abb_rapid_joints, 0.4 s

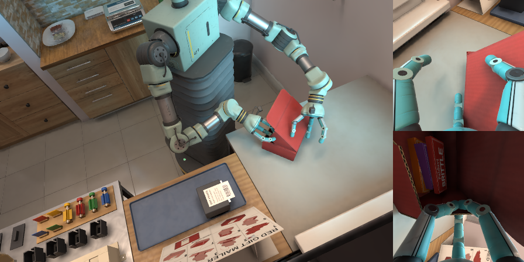R joints 23 26 -68 114 -10 -84 130, 509 -75 900, 93 8 -35, 34 -49 80, 0, tips 0 -6 145, 5 2 146, -8 5 146. L joints 55 21 -67 62 112 -53 68, 628 3 891, 23 -74 -63, -84 -48 26, 114, tips 0 65 147, 56 -33 147, -56 -32 147. Torso joints 461. Base. Camera 672 -641 1802, -44 37 -82, 79 59 -16
T_ROB_R: MoveAbsJ [22.7,26.0,-68.2,114.0,-10.3,-84.4,129.7], vmax, fine, tool0;
T_ROB_R: g_MoveTo 0.0;
T_ROB_R: Set_thumb [0.0,-6.0,145.1];
T_ROB_R: Set_index [5.1,2.4,145.7];
T_ROB_R: Set_middle [-8.3,5.2,145.6];
T_ROB_L: MoveAbsJ [55.4,20.7,-67.0,61.6,111.8,-53.0,67.9], vmax, fine, tool0;
T_ROB_L: g_MoveTo 113.7;
T_ROB_L: Set_thumb [0.0,64.8,146.7];
T_ROB_L: Set_index [56.4,-32.6,146.7];
T_ROB_L: Set_middle [-55.9,-32.4,146.5];
Set_torso [460.6];
Set_base [0.0,0.0,0.0];

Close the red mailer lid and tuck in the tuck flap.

T_ROB_R: MoveAbsJ [22.5,26.2,-68.1,114.1,-10.0,-84.5,129.6], vmax, fine, tool0;
T_ROB_R: g_MoveTo 5.7;
T_ROB_R: Set_thumb [0.0,-10.7,145.1];
T_ROB_R: Set_index [8.9,4.5,146.1];
T_ROB_R: Set_middle [-11.9,7.6,146.1];
T_ROB_L: MoveAbsJ [55.5,20.7,-67.0,61.5,111.8,-53.0,68.0], vmax, fine, tool0;
T_ROB_L: g_MoveTo 113.9;
T_ROB_L: Set_thumb [0.0,65.0,146.7];
T_ROB_L: Set_index [56.7,-32.8,146.7];
T_ROB_L: Set_middle [-56.2,-32.6,146.5];
